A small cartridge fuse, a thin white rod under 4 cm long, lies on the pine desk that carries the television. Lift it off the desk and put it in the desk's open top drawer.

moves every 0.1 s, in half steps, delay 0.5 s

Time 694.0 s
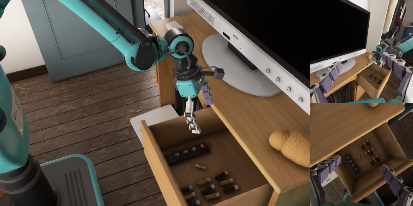C542 R529664406529595488461500408116e437538396 L466592481590507456460470413116e361512477

hold
hold
hold
hold
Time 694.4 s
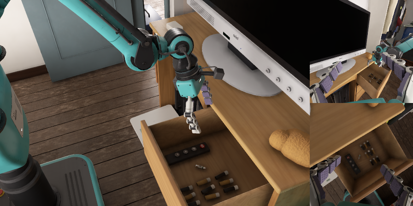C542 R529664406529595488461500408116e437538396 L466592481590507456460470413116e361512477

hold
hold
hold
hold
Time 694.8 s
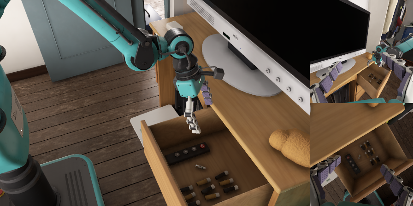C542 R529664406529595488461500408116e437538396 L466592481590507456460470413116e361512477

done
